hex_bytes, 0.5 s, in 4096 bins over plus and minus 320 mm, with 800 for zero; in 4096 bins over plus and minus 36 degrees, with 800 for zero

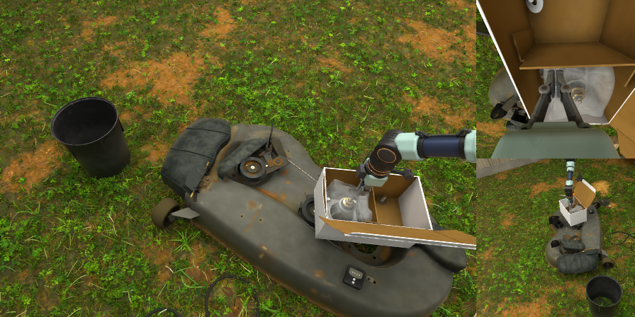R 408 882 488, 0 100 0, -11 0 -99, 2. Base. Camera 1158, 1 82 57, 100 -1 0

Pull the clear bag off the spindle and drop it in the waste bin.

7FD7FE75E800800800FF9800800800
